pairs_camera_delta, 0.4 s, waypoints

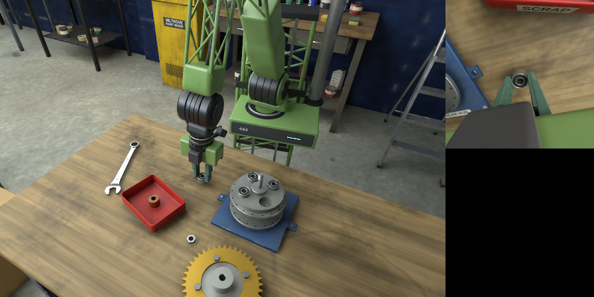R -60 88 829, -3 78 63, -89 -30 34, 29. Camera 617, 1 -76 -64

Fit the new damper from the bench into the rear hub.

position x=+10 y=-28 z=-36 rotation rx=+0.0 ry=-0.8 rz=-0.6 grip=-28
